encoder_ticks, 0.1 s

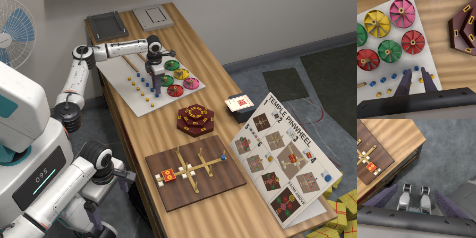R joints 121 7 -88 87 -59 98 -98, 371 32 236, 0 0 -100, 0 -100 0, 128. L joints 77 119 -81 77 97 -90 6, 132 734 57, 0 -1 -100, 74 -67 1, 33. Torso joints 259. Base. Camera 782 -337 1160, -31 62 -73, 90 44 0
3428,2128,1052,3032,1375,3157,936,128,2922,3402,1132,2923,3152,1028,2118,33,259,0,0,2048

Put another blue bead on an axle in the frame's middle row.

3428,2128,1052,3032,1375,3158,936,128,2924,3404,1118,2927,3152,1041,2119,33,259,0,0,2048
